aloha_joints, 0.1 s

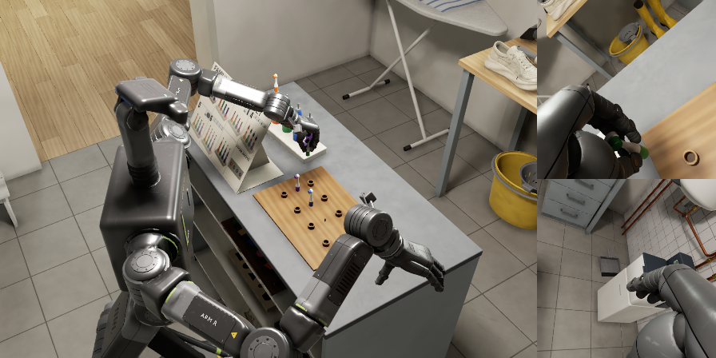R joints 93 44 -65 91 -114 90 -139, 559 -234 389, 0 0 -100, 100 0 0, 96, tips 15 -12 123, 21 106 124, 4 106 125, -13 107 122, -28 104 102. L joints 52 90 -66 108 54 -52 58, 418 503 153, 0 0 -100, -91 -41 0, 4, tips 15 -36 124, 24 -58 125, 5 -52 124, -10 -41 57, -22 -41 52. Torso joints 385. Base. Camera 255 -985 1398, 1 73 -68, 100 -4 -3
[0.908, 1.564, -1.154, 1.891, 0.939, -0.916, 1.005, 0.04, 0.015, -0.036, 0.124, 0.024, -0.058, 0.125, 0.005, -0.052, 0.124, -0.010, -0.041, 0.057, -0.022, -0.041, 0.052, 1.618, 0.765, -1.130, 1.584, -1.993, 1.574, -2.419, 1.00, 0.015, -0.012, 0.123, 0.021, 0.106, 0.124, 0.004, 0.106, 0.125, -0.013, 0.107, 0.122, -0.028, 0.104, 0.102, 0.385, 0.000, 0.000, 0.000]

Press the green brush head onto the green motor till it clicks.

[0.908, 1.636, -1.133, 1.798, 1.083, -0.848, 0.837, 0.00, 0.016, -0.046, 0.121, 0.023, -0.050, 0.122, 0.005, -0.049, 0.123, -0.011, -0.042, 0.056, -0.021, -0.041, 0.051, 1.618, 0.765, -1.130, 1.585, -1.993, 1.575, -2.419, 1.00, 0.015, -0.012, 0.123, 0.021, 0.106, 0.124, 0.004, 0.106, 0.125, -0.013, 0.107, 0.122, -0.028, 0.104, 0.102, 0.385, 0.000, 0.000, 0.000]
